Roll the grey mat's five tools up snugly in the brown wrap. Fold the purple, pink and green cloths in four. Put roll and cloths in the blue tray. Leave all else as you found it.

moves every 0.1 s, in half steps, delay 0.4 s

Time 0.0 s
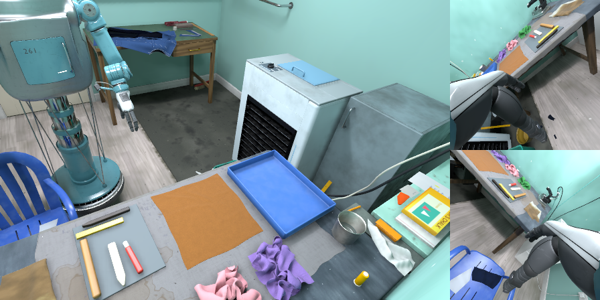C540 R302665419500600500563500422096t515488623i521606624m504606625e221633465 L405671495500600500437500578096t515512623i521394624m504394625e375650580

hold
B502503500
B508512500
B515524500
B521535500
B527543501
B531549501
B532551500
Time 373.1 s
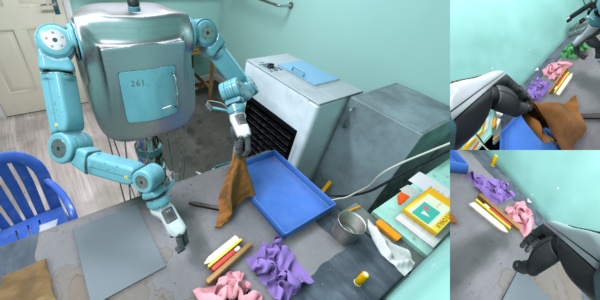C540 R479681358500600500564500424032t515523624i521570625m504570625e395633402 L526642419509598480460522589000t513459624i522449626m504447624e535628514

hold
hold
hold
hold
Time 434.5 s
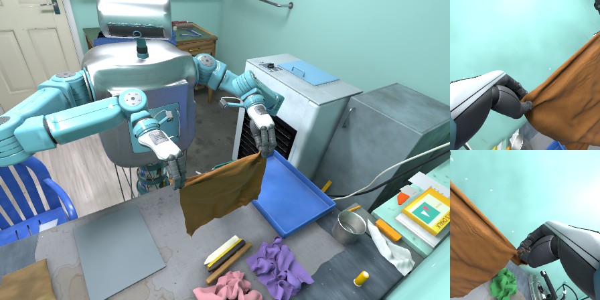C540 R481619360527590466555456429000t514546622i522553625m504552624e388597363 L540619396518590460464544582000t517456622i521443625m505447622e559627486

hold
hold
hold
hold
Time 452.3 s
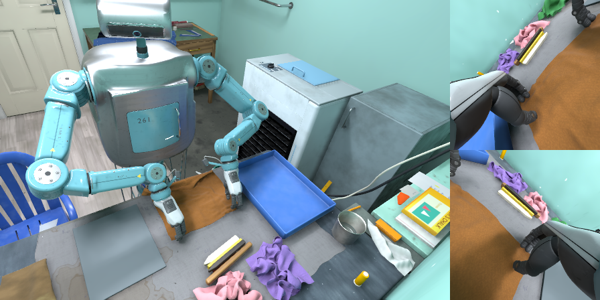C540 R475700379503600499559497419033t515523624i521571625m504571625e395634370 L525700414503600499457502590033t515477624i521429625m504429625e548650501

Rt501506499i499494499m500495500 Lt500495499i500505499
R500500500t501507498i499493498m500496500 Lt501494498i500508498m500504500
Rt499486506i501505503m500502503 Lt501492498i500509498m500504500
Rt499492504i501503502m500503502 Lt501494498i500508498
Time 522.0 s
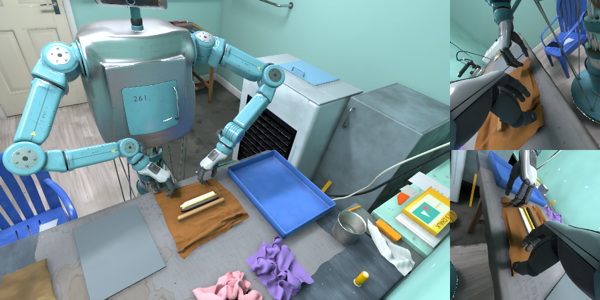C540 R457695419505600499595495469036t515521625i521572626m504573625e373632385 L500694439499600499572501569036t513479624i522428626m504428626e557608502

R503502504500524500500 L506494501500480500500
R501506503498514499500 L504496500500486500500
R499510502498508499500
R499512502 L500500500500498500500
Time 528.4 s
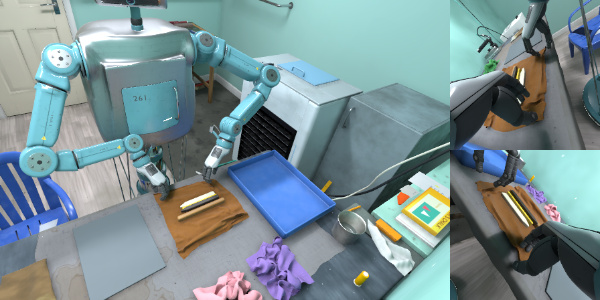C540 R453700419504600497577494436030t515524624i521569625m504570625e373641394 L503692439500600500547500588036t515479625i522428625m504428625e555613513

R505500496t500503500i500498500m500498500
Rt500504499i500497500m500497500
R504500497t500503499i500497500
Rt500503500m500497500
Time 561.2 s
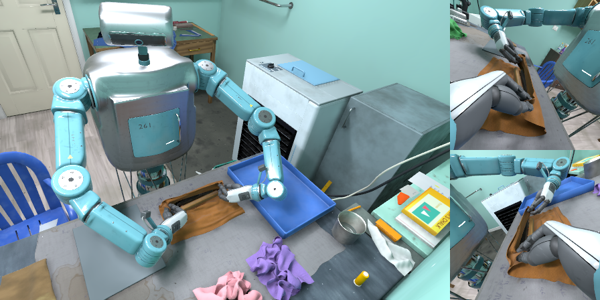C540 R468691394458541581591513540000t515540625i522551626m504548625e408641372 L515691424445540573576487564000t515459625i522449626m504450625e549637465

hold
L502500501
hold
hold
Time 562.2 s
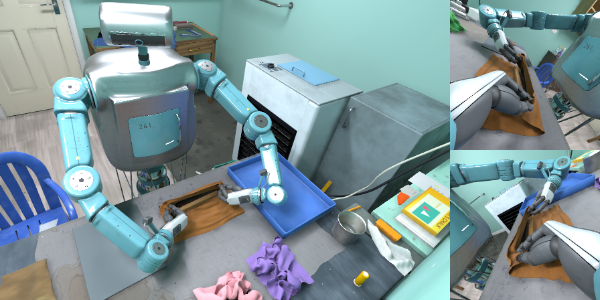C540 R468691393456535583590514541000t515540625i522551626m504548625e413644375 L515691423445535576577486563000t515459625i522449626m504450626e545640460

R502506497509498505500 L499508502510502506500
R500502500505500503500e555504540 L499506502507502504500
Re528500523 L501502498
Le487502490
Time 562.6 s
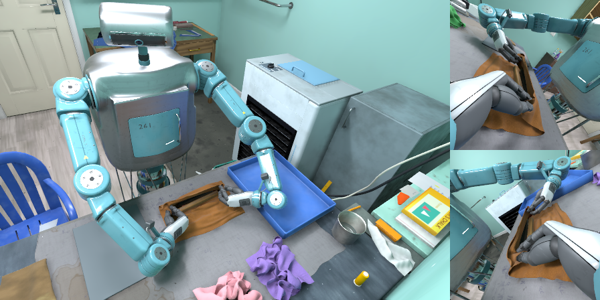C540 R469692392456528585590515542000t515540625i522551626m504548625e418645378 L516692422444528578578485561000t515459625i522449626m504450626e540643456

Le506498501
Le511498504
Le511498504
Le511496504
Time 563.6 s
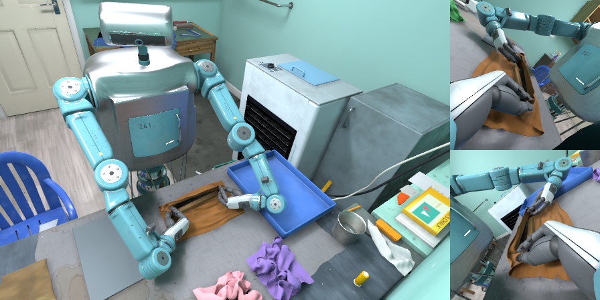C540 R469692392455525586589515542000t515540625i522551626m504548625e429646386 L515693422444523580579484560000t514459625i522449626m504450626e529646449

R496498495t501487501i499510499m500513501e510500506 Lt500513500i499489499m500488500
Rt500493500i499507499m500505500e503500502 Lt500506500i500494500m500495500
Rt500499500i500501500 L500500500t500501500i500499500
Ri500501500m500499500 Lm500501500
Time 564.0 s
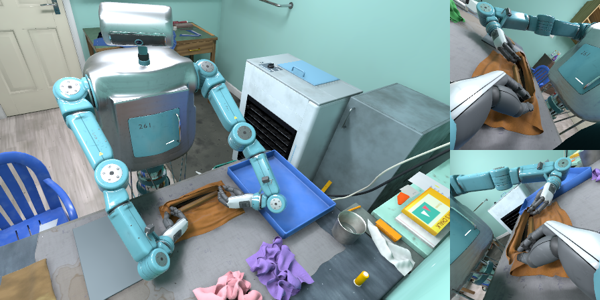C540 R468692392455524586589515543001t515539624i522556626m504555625e429646386 L516692423444523580579484560002t515461624i521444626m504445625e530646449

Rt500506499i500498500m500499500
Rt501512497i500494498m500497499 Li500501500
Rt501516495i500491497m500496498
Rt501511496i500494498
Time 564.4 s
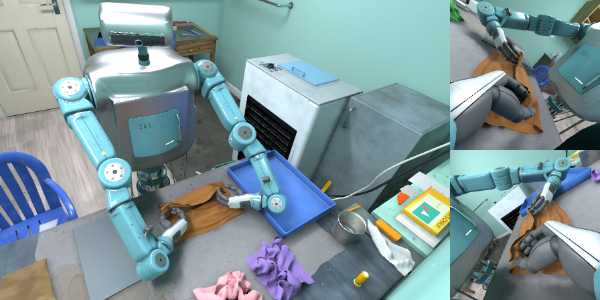C540 R468692391455525586589515543018t515530624i521565625m504563625e431646387 L516692423444523580579484560018t515469624i521437625m504437625e530646449

Rt500505499
Rt500500501i500500501
Rt500498501i500501501m500501501
Rt500497501
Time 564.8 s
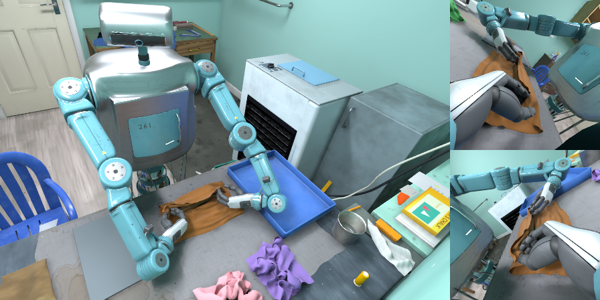C540 R468692391455525586589515543001t516543621i521558623m504560624e431646387 L516692423444523580579484560016t515469624i521438625m504437625e530646449

Rt500496501i500501500m500500501
Rt499496502i500502501m500500501
Rt499496502
hold
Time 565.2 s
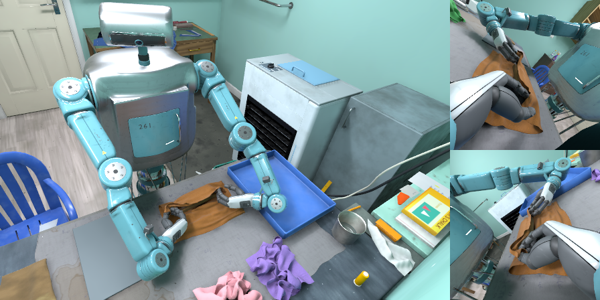C540 R468692391455525586589515543002t516543622i521559624m504560624e431646387 L516692423444523580579484560016t515469624i521438625m504437625e530646449

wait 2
R503502495495500497500e467500472 L504500497493500496500t500503500i500497500m500497500
R506502490488500493500t500497500i500501500m500502500e437494449 L507498495484500491500
R507498488479500488500t500493500i500503500m500504500e427488443 L510494490478500486500m500498500
R508496486474500485500t500492500i500504500m500505500e436482450 L514494487473500483500e561470543
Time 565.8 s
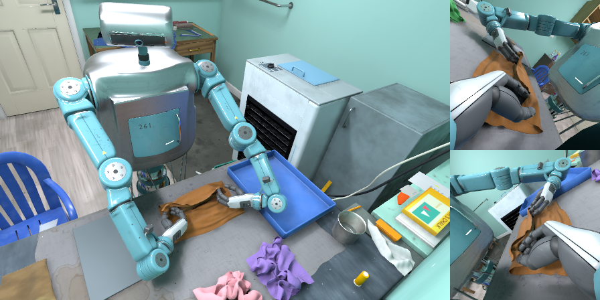C540 R468692391455525586589515543008t515537624i521561625m504560625e431646387 L516692423444523580579484560016t515469624i521438625m504437625e530646449

R509492480470500481500e446476458 L516492484469500482500
R510492478468500480500e453474465 L515490481467498481500
R510490478469500478500e455474470 L515490481468498480500
R508490482470500481500 L513490482468500480500
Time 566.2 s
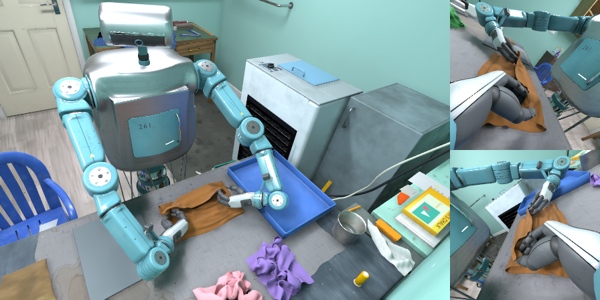C540 R469693389456534583590515542012t515534624i521562625m504562625e421645379 L518692422446533577578485561022t515472624i521435625m504435625e539642454

R509490484470500481500 L512490484468500480500
R510488487468500480500 L509488484468500480500
R508488486468500480500 L508488486470500481500
R507486488468500480500 L507488488470500481500
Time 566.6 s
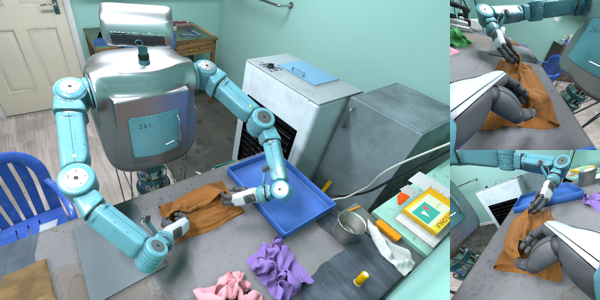C540 R471692385462557573591511539021t515529624i521565625m504565625e411639372 L521692418452557567576489564022t515472624i521435625m504435625e548636462

R507486488470500481500 L507486488468500480500
R508484491470500481500e464474487 L506484490468500480500
R507486492470500481500e463474488 L503484490470500481500
R504486493472500480500e464478491 L500486491473500483500
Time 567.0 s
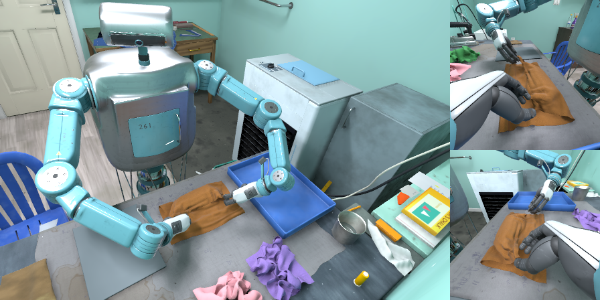C540 R473690381472577556592506537021t515529624i521565625m504565625e402635367 L523690414463577551575492566022t515472624i521435625m504435625e555630469

R503488495478500483500 L499488493478500486500
R502490497484500488500 L500490496484500488500
R502496501491500495500
L500498500497500498500
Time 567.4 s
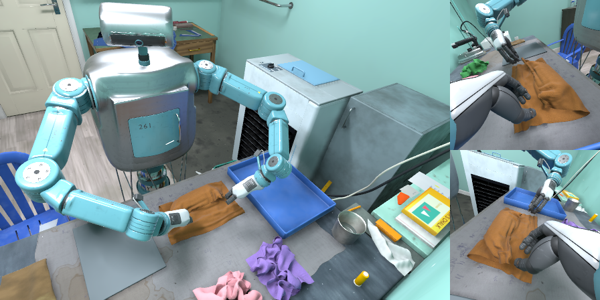C540 R475688378482590539593502537021t515529624i521565625m504565625e394630364 L525688411474590534574496567022t515472624i521435625m504435625e559626478

L500500500
hold
R498500499498500499500t500496500i500503500m500503500 Lt500503500i500497500m500497500
R499500497495498497500t500491500i500509500m500509500 L502500497495502497500t500508500i500492500m500492500
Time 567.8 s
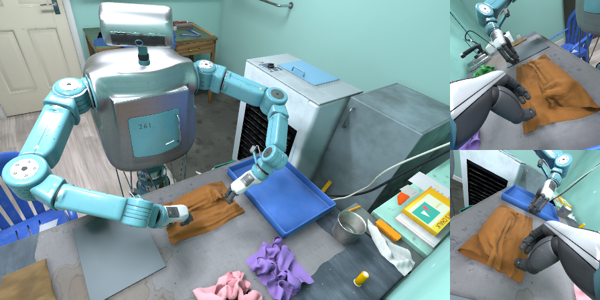C540 R476686377492597525593498537021t515529624i521565625m504565625e389627364 L525686409484597520574499567022t515472624i521435625m504435625e561624482

R500500496490494494500t500486500i500514500m500514500 L506502494488506493500t500513500i500487500m500487500
R501504494482492492500t500483500i500517500m500516500 L509504492483508490500t500516500i500484500m500484500e503492506
R502508492478490490500 L510508490479508488500t500513500i500488500m500488500e504496509
R502514492479490488500i500506500m500506500 L511514488479508488500
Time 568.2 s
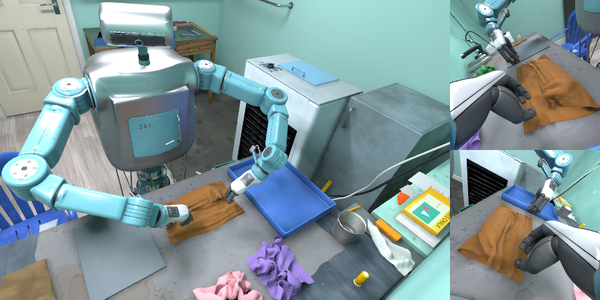C540 R476686377492597525593498537022t515529624i521565625m504565625e389627364 L525686409484597519574499567022t515472624i521435625m504435625e561624482

R503520490483490490500 L511520488483506490500
R503524490486494492500 L510524487486504492500
R503524490491496495500 L510524487491504495500
R502522492 L507522492495502497500
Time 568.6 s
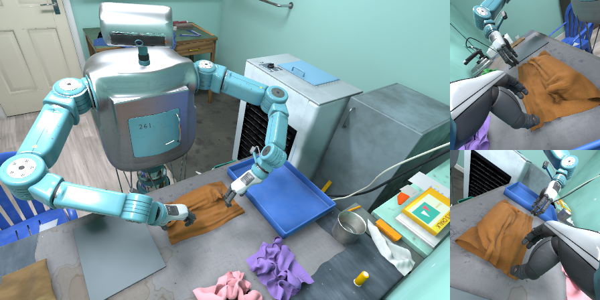C540 R476687375497599513591498542057t515511624i521584625m504583625e388626363 L527686407491599509577502563056t515489625i521417625m504417625e561623484

R504520493 L504518493
R504516497 L502518497
R503516499 L502516497
R501516498 L502516497
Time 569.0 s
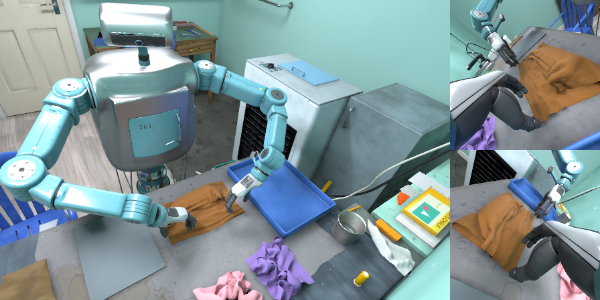C540 R477691373502600502588497547062t515508624i521585625m504585625e387628364 L530691404497600499580503560061t515492625i521415625m504415625e561626484

R502516497 L502514497
R502510497498500499500 L501510498
hold
hold
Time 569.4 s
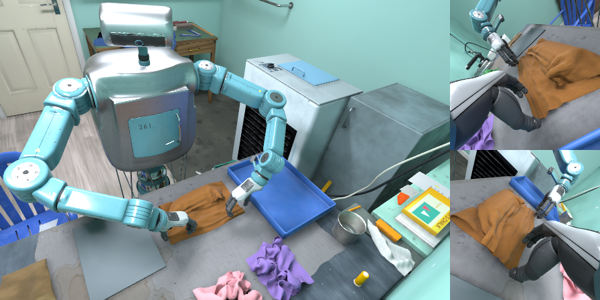C540 R478695372502600502588497547062t515508624i521585625m504585625e388631364 L530695403497600498580504560061t515492625i521415625m504415625e560628483

hold
R499502502500498500500 L496502507
R499504502 L493504512
R499506502501498498500 L493508512
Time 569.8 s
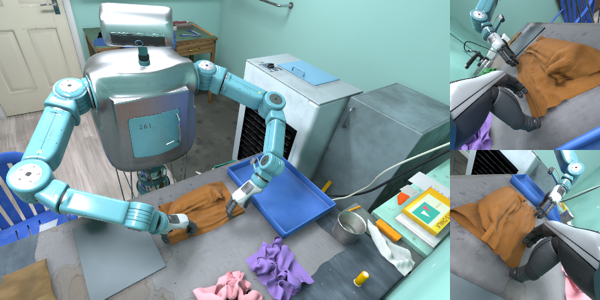C540 R478697371503600502588497547062t515508624i521585625m504585625e389632365 L531697402497600498580504560061t515492625i521415625m504415625e560629483

R499508502 L496510507
R500508500 L498510503
R501508498 L500508500499500502500
R500506500 L500506500
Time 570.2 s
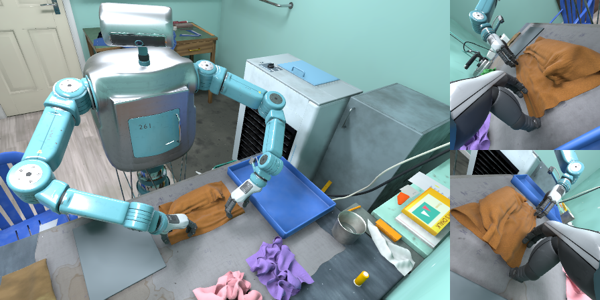C540 R478698372503600502588497548062t515508624i521585625m504585625e389632365 L530698404497600497580504560061t515492625i521415625m504415625e560629484

R500506500e504496500 L500504500
L500504500
hold
hold
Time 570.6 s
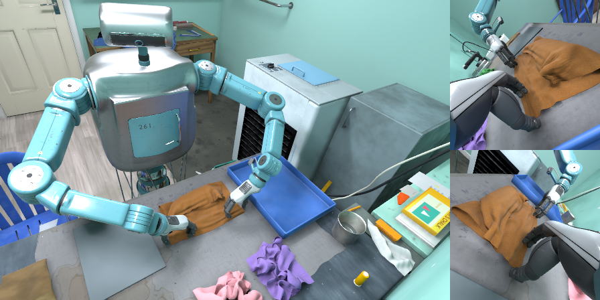C540 R478700372503600502587496548062t515508624i521585625m504585625e389633365 L529700404497600497580504560061t515492625i521415625m504415625e560630484

R502504501t500503500i500498500m500498500 L498504499t500497500i500502500m500502500
R503504502t500506500i500497500m500499500 L497502498t500495500i500503500m500501500
R505504503t501511500i500494500m500497500 L495502497t501489500i500506500m500503500
R506504506t501514500i500493500m500497500 L494502494t501487500i500507500m500503500
R506504506501498498500t501518498i500490499m500494499 L493504496499500502500t501483498i500510499m500506499
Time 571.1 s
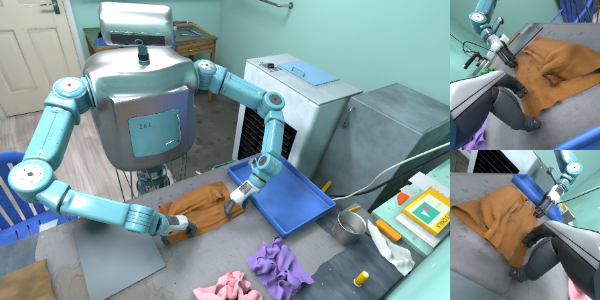C540 R478700372503600502588496548062t515508624i521585625m504585625e389633365 L529700404497600497580504560062t515492624i521415625m504415625e560630484

R506504506504498497500t501518498i500490499m500493499 L493504496t501483497i500511499m500508499
R507504504t501515498i500491499m500492499 L493502496498500503500t501485497i500510499m500509499
R507502504t500511498i500492499m500492499 L494500494t500489498i500508499m500508499
R507502504501500498500t500508498i500493499m500493499 L494500494t500492499i500507499m500507500
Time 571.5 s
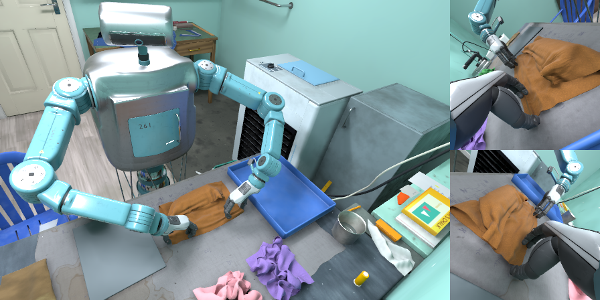C540 R479700372503600502588497548052t515514624i521579625m504582625e390633365 L529700404497600497580504560050t515485625i521421625m504418625e560630484

R505500503t500506499i500493499m500494500 L494500494499500502500t500494499i500506499m500506500
R503500502t500502500i500496500m500496500 Lt500499500i500503500
Rt499498501i500499500 Lt499502501m500503500
Rt499496502i500501501m500498501 Lt499504502i500499501
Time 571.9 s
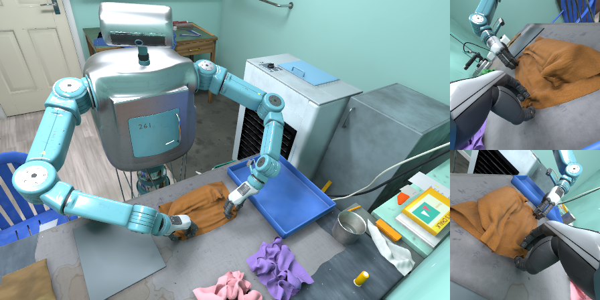C540 R480700373504600503587495549022t516533622i521568624m504573624e391634365 L527700403495600497580506560021t516467622i521433624m504428624e559631483

Rt499495502i500502501m500499501 Lt499505502i500498501
hold
Rm500499500 Lm500501501
hold
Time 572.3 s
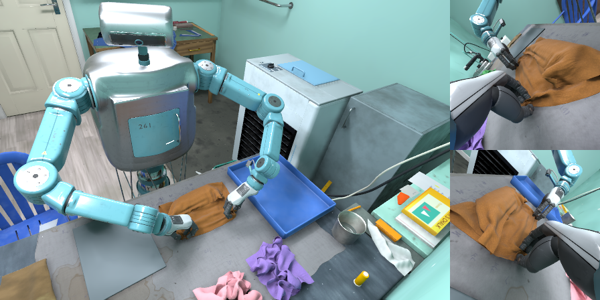C540 R481700373505600504587494549013t516537621i521562624m504567624e392634366 L526700402495600496580507560012t516463621i521438624m504434624e559631483

Rt500501500i500497500m500498500 Lt500497500i500503500m500502500
R500502500t500507498i500493498m500496499 Lt501491498i500507499m500504499
Rt501512496i500490497m500495498 Lt501486496i500510497m500505498
Rm500495499 L498500499t501487496i499509497m500506498
Rt501507498 Li499507498
Ri499495499m500497500 L498500499
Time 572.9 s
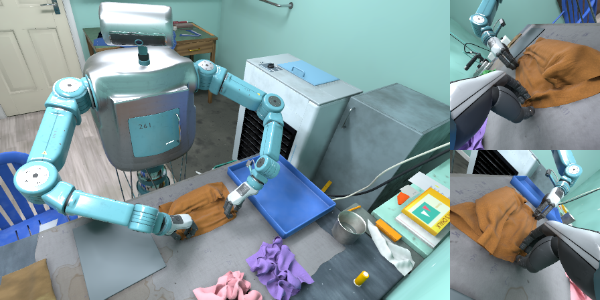C540 R481700374505600503587494549014t516535622i521563625m504565625e392634366 L526700402495600496580507560015t515467623i521437625m504436625e559631483

R502500501t500505499i499494499 Lt501492497i500508498m500503500
Rt500506498m500497499
Rt501507498i500493498m500497499 Lt501491497i500508497m500503500
Ri500492497m500497499 L498500499t501490496i500509497m500503499
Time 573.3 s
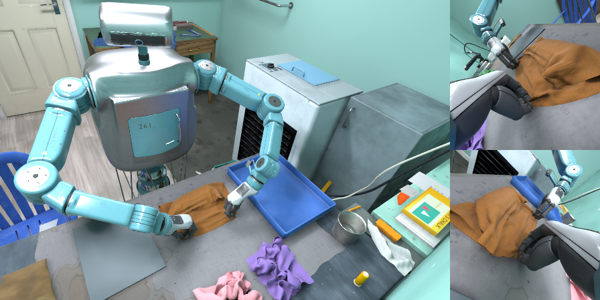C540 R481700374505600504587494549000t516544620i521558623m504560624e392634366 L526700402495600496580507560001t516458621i520443624m504441623e559631483

R502502501t501508497
Rm500497499 L498502499m500503499
Li499509497
R502500501 Lt501489496
hold
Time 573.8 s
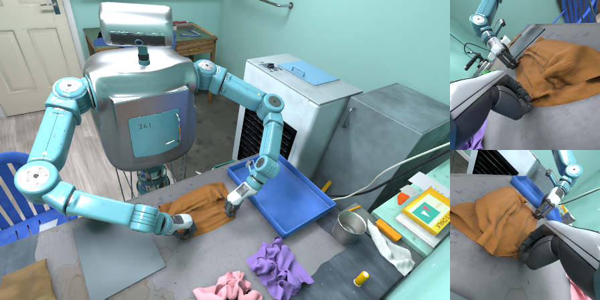C540 R482700374505600504587494549000t516543621i521557624m504558623e392634366 L526700402495600496580507560000t516458622i521443624m504443624e559631482

Lm501503499
Li499509496
R500500500t501512495i499489496m500496499 L500500500t502485494i499512495m500504498
R500498500t501513495 L501498498t502484493i499513495m500505498
